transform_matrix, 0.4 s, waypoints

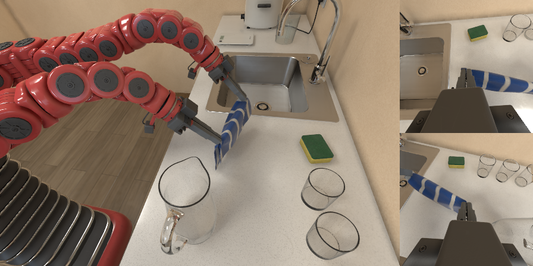R 799 193 1017, 68 12 -72, 17 -98 0, 1. L 853 381 1019, 62 2 -79, 4 -100 0, 2. Camera 866 -160 1418, -20 66 -72, 97 21 -8
right matrix: 0.712 0.175 0.680 0.799 0.125 -0.985 0.122 0.193 0.691 -0.001 -0.723 1.017; gripper: 0.001
left matrix: 0.787 0.036 0.616 0.853 0.028 -0.999 0.024 0.381 0.617 -0.002 -0.787 1.019; gripper: 0.002

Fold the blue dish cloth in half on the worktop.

right matrix: 0.712 0.174 0.680 0.800 0.125 -0.985 0.121 0.193 0.691 -0.001 -0.723 1.017; gripper: 0.000
left matrix: 0.788 0.036 0.615 0.850 0.027 -0.999 0.024 0.380 0.616 -0.002 -0.788 1.018; gripper: 0.000
